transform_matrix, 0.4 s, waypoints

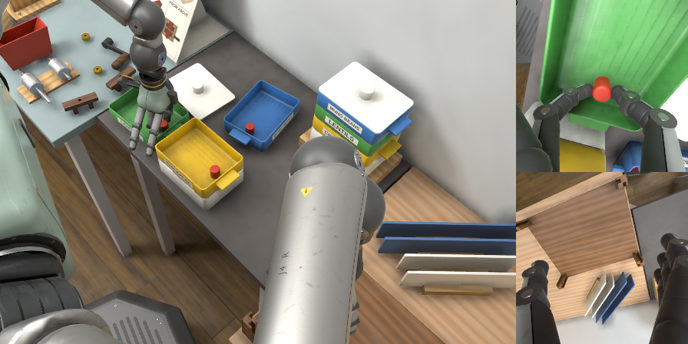R 448 -291 303, 0 0 -100, 0 100 0, 126, tips 0 -75 145, 23 74 147, 0 74 147, -23 74 147. L 394 317 41, -1 0 -100, 79 62 -1, 20, tips 0 20 145, 23 -102 129, 0 -18 147, -23 -102 130. Base. Camera 217 -479 1028, 27 47 -84, 88 -47 2
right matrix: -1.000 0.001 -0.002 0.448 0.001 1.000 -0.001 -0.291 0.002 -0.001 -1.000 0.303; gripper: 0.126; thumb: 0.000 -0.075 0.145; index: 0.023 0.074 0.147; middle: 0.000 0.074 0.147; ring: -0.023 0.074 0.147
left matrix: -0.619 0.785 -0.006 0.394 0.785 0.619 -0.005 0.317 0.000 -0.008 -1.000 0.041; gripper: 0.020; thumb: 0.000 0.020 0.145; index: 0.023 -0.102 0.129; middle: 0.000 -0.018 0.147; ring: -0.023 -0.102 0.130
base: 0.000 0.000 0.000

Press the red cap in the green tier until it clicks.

right matrix: -1.000 0.001 -0.003 0.448 0.001 1.000 0.000 -0.291 0.003 0.000 -1.000 0.303
left matrix: -0.620 0.785 -0.006 0.394 0.785 0.620 -0.005 0.318 0.000 -0.007 -1.000 0.044; gripper: 0.002; thumb: 0.000 0.003 0.137; index: 0.023 -0.092 0.138; middle: 0.000 0.008 0.135; ring: -0.023 -0.092 0.138
